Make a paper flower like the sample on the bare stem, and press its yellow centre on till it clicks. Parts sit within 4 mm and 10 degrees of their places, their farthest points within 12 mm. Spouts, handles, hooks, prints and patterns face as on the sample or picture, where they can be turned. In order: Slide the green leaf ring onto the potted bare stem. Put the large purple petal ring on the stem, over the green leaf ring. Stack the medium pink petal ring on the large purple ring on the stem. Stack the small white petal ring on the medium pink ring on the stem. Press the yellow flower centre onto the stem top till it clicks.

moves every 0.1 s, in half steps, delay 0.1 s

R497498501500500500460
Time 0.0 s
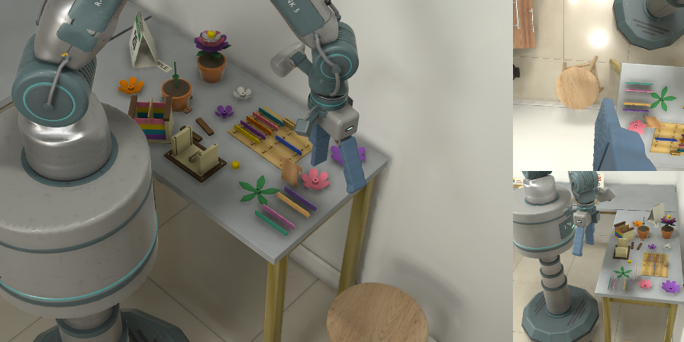C546 R534769513499600500443500582090e472632512

R494502508500498500460
R486512520502498501460
R474526540505494503460
R464542558507490505500
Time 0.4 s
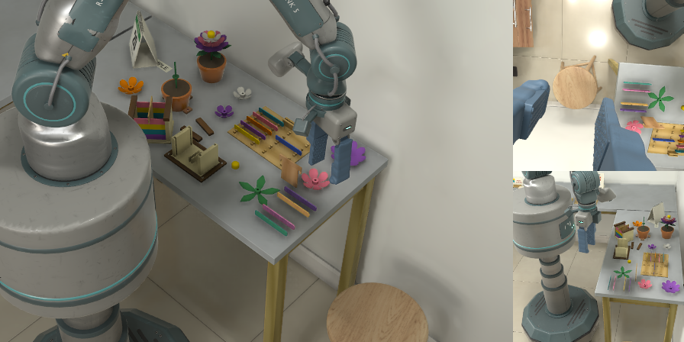C546 R533770516499600501442499582044e473632513

R456552572508488506500
R453556577510486507500
R450556580512484507500
R450556580514482508500
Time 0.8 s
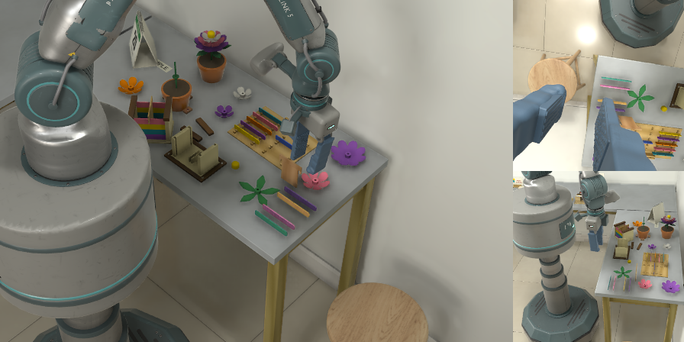C546 R524781530494600506435492576034e478635518

R450556581512482510500
R451556579512484510500
R451556580512484511500
R450556579512484511500
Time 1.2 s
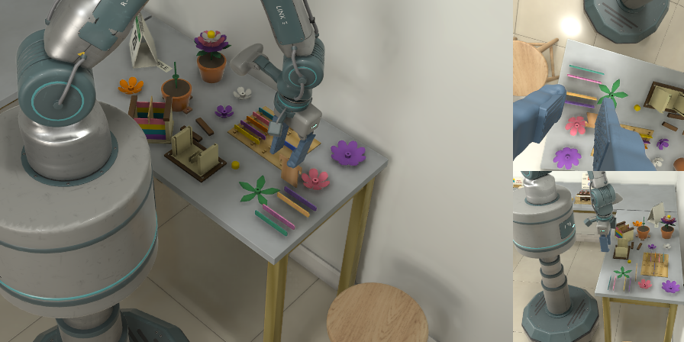C546 R513795548485598513427480565034e487644529

R453556579510484510500
R452556578510484510500
R453554575508488509500
R457548568507490507500
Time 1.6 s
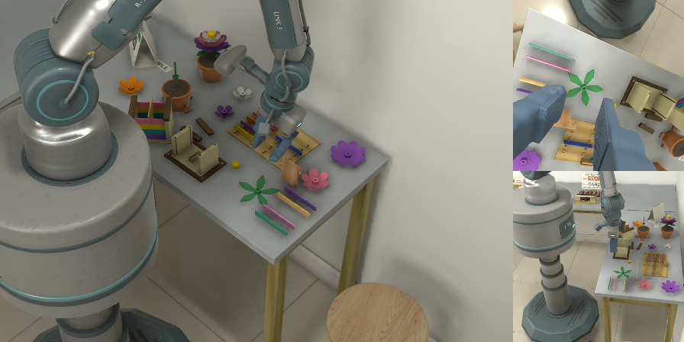C546 R505805562477596516422472557034e491651538

R467538555
R477526540504498502500
R486514523
hold
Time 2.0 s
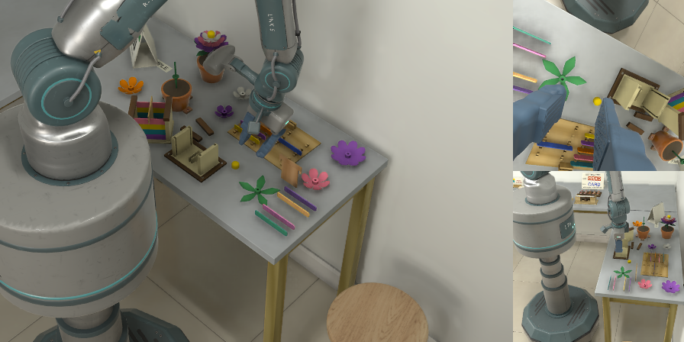C546 R499813572474595517421469553034e494660549

hold
hold
hold
hold
R497496500
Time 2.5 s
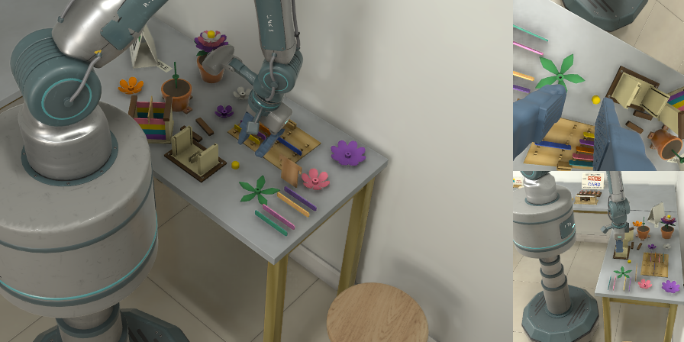C546 R499813572474595518421469553034e494660549

hold
hold
hold
R511508501
R522518504
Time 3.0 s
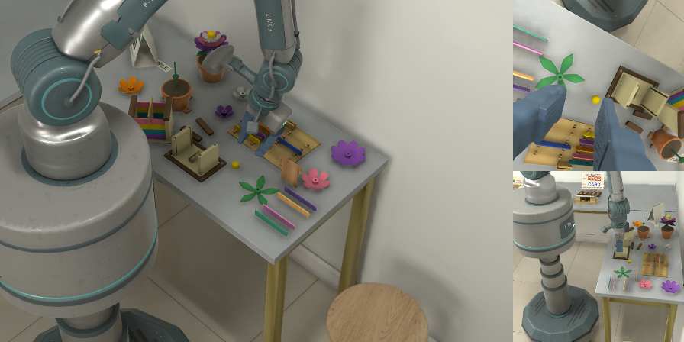C546 R499813572474595518421469553034e494659549

R529522506
R525520507
R514510503
hold
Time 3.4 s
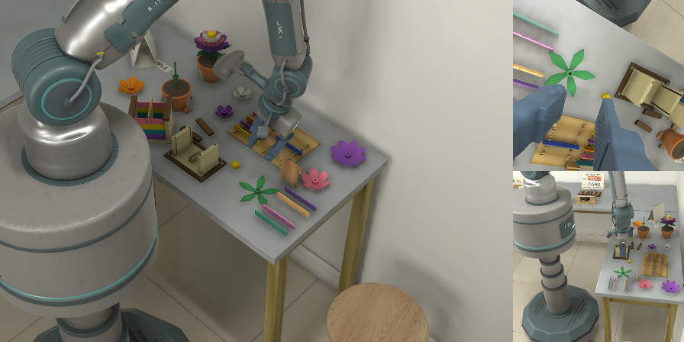C546 R505817574474595518422468553034e497665550

hold
hold
hold
R499502499
R499512499e503518500
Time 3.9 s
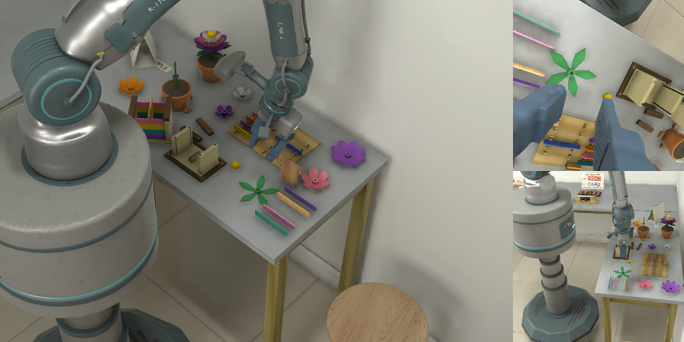C546 R505817574474595518421469553034e497665550

R499528499e503534500
R497544500e504548502
R497550500e506554503
R499550501e506554503
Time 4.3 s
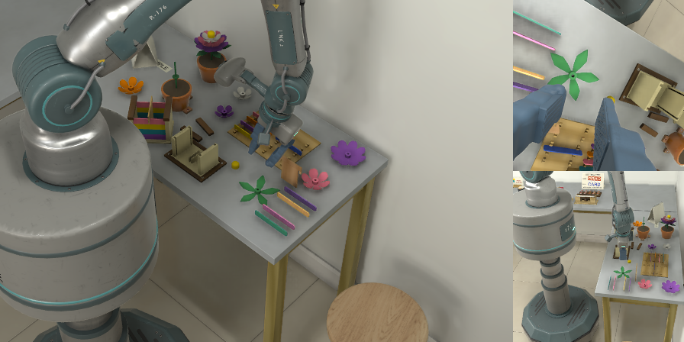C546 R505823573474595518422469553034e498670550

R499544501e503550500
R499542499e501548501
R499540499e500546500
R499542499e501548501
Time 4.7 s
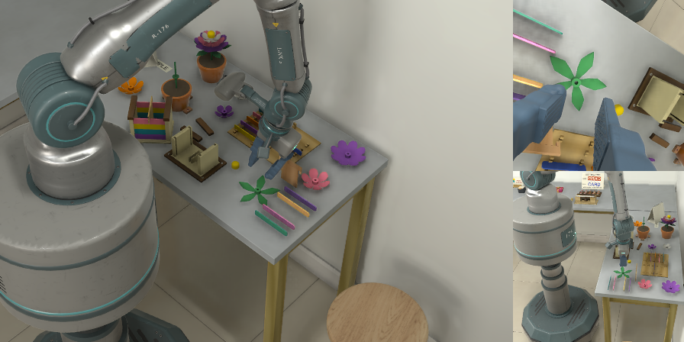C546 R505834573474595518421469553034e498682550

R499540501e500546500
R497540500e500546500
R497534500e499542499
R499522499e496530498
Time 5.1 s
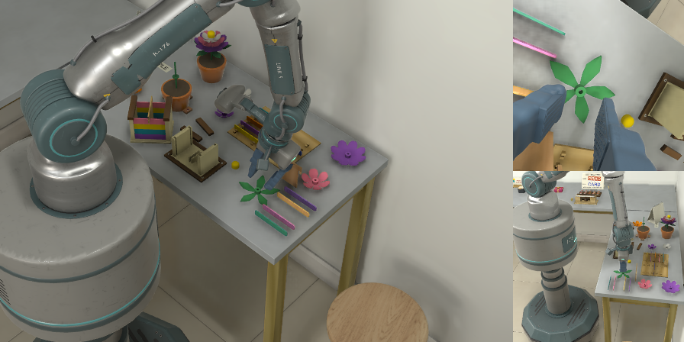C546 R505842574474595518421469553034e498689550

hold
hold
R497498500
hold
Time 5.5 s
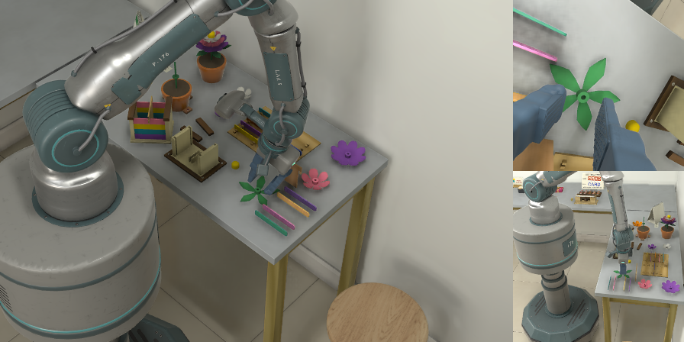C546 R505845574474595518421469553034e497692549

hold
R499498499500500500486
R499502499
R499506501500498500500
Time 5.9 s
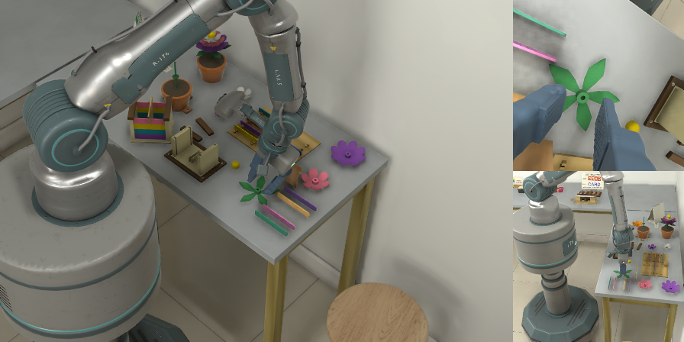C546 R505845573474595518422469553034e497692550

R499510501
R497512500
R499512499500498500500
R499510499
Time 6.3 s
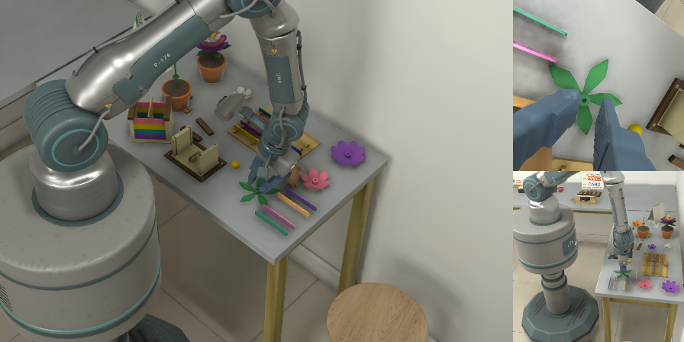C546 R504848574473595517421468552020e499695550

R500510500
R497510500
R497510500
R497510500
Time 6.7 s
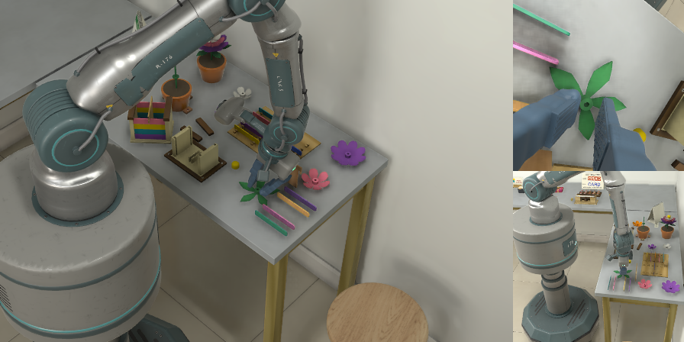C546 R505850574473595517421468552020e500697551

R500510500
R500510500
R499508499
R497508500
